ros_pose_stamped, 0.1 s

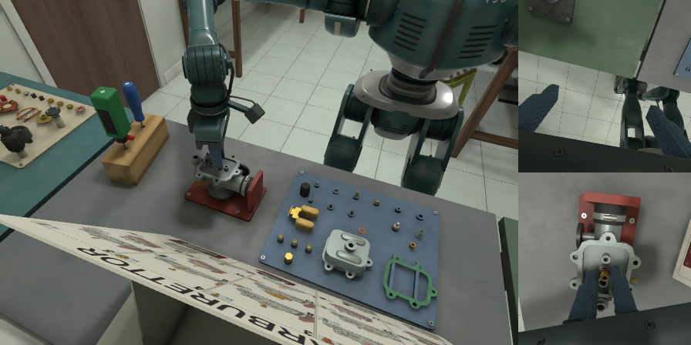R 462 -365 111, 0 0 -100, 95 31 0, 18. L 331 366 308, 0 0 -100, 0 -100 0, 110. Base. Camera 861 -113 563, -63 -25 -73, -37 93 0
right_pose: {position: {x: 0.4617, y: -0.3651, z: 0.1108}, orientation: {x: -0.589, y: -0.808, z: -0.001, w: 0.002}}
right_gripper: {position: 0.0176}
left_pose: {position: {x: 0.3311, y: 0.3660, z: 0.3077}, orientation: {x: 1.000, y: 0.001, z: 0.000, w: 0.000}}
left_gripper: {position: 0.1100}
base: {forward: 0.0000, left: 0.0000, turn_left: 0.000}

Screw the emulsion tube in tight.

right_pose: {position: {x: 0.4618, y: -0.3651, z: 0.1109}, orientation: {x: -0.590, y: -0.808, z: -0.001, w: 0.002}}
right_gripper: {position: 0.0232}
left_pose: {position: {x: 0.3311, y: 0.3658, z: 0.3077}, orientation: {x: 1.000, y: 0.001, z: 0.000, w: 0.000}}
